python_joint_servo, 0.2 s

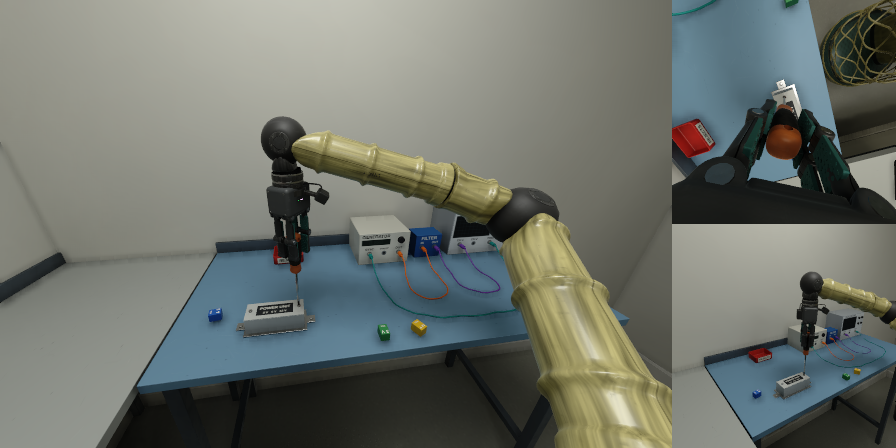R joints 110 30 100 104 112 106 -154, 636 -12 220, 0 -1 -100, -79 61 -1, 31. Torso joints 458. Base. Camera 142 -18 482, 91 -17 -39, -18 -98 0
arm.servo_j([1.925, 0.527, 1.753, 1.809, 1.958, 1.845, -2.688])
arm.gripper.move(0.031)
torso.move(0.458)
base.move(0.000, 0.000, 0.000)

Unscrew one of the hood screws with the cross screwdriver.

arm.servo_j([1.982, 0.534, 1.694, 1.800, 1.997, 1.803, -2.512])
arm.gripper.move(0.022)
torso.move(0.459)
